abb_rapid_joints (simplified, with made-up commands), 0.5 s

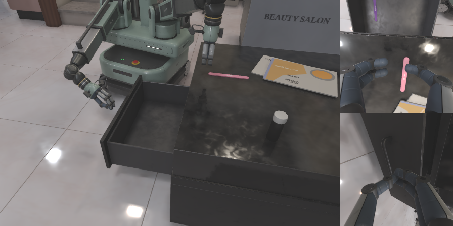R joints -13 75 174 56 -73 -96, 601 157 234, -3 81 -59, -3 59 81, 0, tips 0 -4 144, 12 4 146, -12 4 146. L joints 44 111 199 0 -112 -30, 462 572 513, 0 -1 -100, -97 -25 0, 32, tips 0 25 130, 12 -24 131, -12 -24 131. Torso joints 23. Camera 1281 805 944, -69 -33 -64, -44 90 1
T_ROB_R: MoveAbsJ [-13.1,75.0,173.6,56.2,-72.6,-96.3], v10, fine, tool0;
T_ROB_R: g_MoveTo 0.0;
T_ROB_R: Set_thumb [0.0,-4.1,144.5];
T_ROB_R: Set_index [11.5,4.4,146.0];
T_ROB_R: Set_middle [-11.5,4.4,146.0];
T_ROB_L: MoveAbsJ [44.3,111.3,199.3,0.2,-111.7,-29.9], v10, fine, tool0;
T_ROB_L: g_MoveTo 32.5;
T_ROB_L: Set_thumb [0.0,25.3,129.6];
T_ROB_L: Set_index [11.5,-24.2,130.8];
T_ROB_L: Set_middle [-11.5,-24.2,130.8];
Set_torso [22.5];

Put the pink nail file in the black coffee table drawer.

T_ROB_R: Set_thumb [0.0,-3.2,144.2];
T_ROB_R: Set_index [11.5,4.3,145.6];
T_ROB_R: Set_middle [-11.5,4.3,145.6];
T_ROB_L: MoveAbsJ [53.1,110.2,221.4,-0.2,-110.5,-38.8], v200, fine, tool0;
T_ROB_L: g_MoveTo 32.7;
T_ROB_L: Set_thumb [0.0,25.2,129.4];
T_ROB_L: Set_index [11.5,-25.1,130.4];
T_ROB_L: Set_middle [-11.5,-24.7,130.4];
